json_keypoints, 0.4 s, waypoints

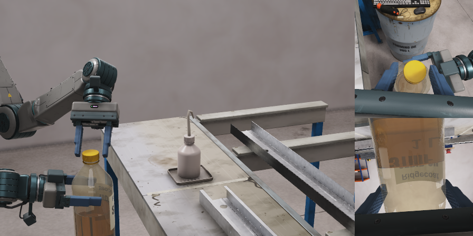R 736 -40 1113, 76 63 -17, -64 77 0, 97. L 735 -38 1217, 28 -65 -71, -92 -39 0, 54. Camera 1484 -1106 1771, -41 84 -34, 90 44 0
{"right": {"points": [645.8, -115.7, 1133.7, 774.1, -84.9, 1112.9, 698.8, 5.1, 1112.8]}, "left": {"points": [701.9, 40.1, 1301.7, 700.8, -52.4, 1216.8, 769.2, -23.1, 1216.6]}}

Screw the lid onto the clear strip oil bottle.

{"right": {"points": [642.4, -113.1, 1134.7, 768.7, -82.7, 1114.4, 702.8, 1.9, 1114.3]}, "left": {"points": [698.5, 38.4, 1301.5, 719.1, -45.7, 1216.6, 750.2, -31.0, 1216.5]}}
